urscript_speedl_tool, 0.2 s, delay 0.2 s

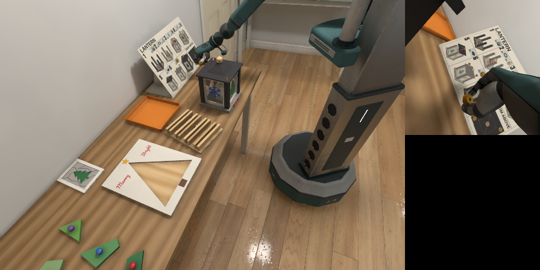R -71 668 1162, -18 95 25, -98 -18 -4, 12, tips 15 26 124, 16 63 125, 6 44 65. Base. Camera 1567, -7 74 67, 100 9 0

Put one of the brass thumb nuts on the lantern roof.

speedl(in_tool([-0.017, -0.067, -0.211, 0.00, 0.00, 0.00]), a=5)
rq_move(255)
set_thumb([0.002, 0.012, -0.007])
set_index([0.003, -0.007, -0.004])
set_middle([0.000, 0.005, -0.008])
set_base([0.000, 0.000, 0.00])
